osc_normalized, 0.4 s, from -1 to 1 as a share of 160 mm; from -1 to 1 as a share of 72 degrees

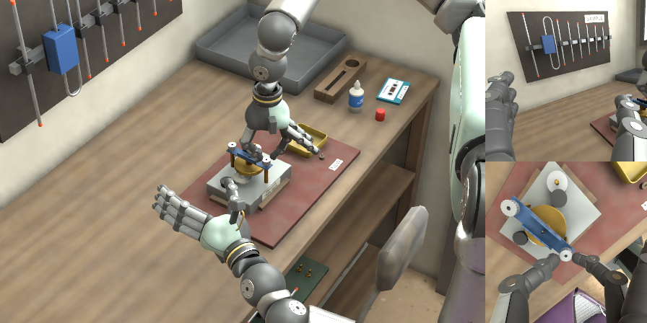R 486 -176 125, 0 0 -100, -92 -38 0, 14, tips 0 -17 145, 23 100 132, 0 15 146, -23 102 129. L 577 72 224, 66 -74 14, -70 -67 -24, 126, tips 0 76 145, 23 -74 147, 0 -74 147, -23 -74 147. Base. Camera 278 1133 1249, 15 -74 -65, -98 -19 -1

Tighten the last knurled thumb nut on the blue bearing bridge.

[-0.001, 0.000, 0.001, 0.000, 0.002, 0.526, 0.77, 0.000, 0.000, 0.000, 0.000, 0.000, 0.000, 0.000, 0.000, 0.000, 0.000, 0.000, 0.000, 0.000, 0.000, 0.000, 0.000, 0.000, 0.000, -1.00, 0.000, 0.000, 0.000, 0.000, 0.000, 0.000, 0.000, 0.000, 0.000, 0.000, 0.000, 0.000, 0.000, 0.000, 0.000]
